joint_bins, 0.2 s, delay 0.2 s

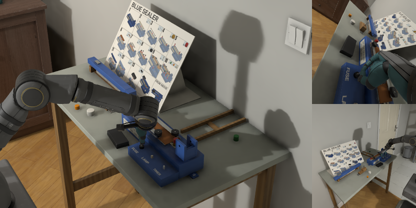R joints 15 34 -8 81 45 68 -101, 540 -63 54, 0 0 -100, 49 87 0, 0, tips 14 34 90, 16 42 91, 6 38 53. Torso joints 417. Base. Camera -110 -1179 1018, 45 71 -54, 85 -53 0

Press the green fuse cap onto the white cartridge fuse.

126 122 126 129 127 127 138 0 128 122 132 126 135 132 128 129 129 128 128 128 128
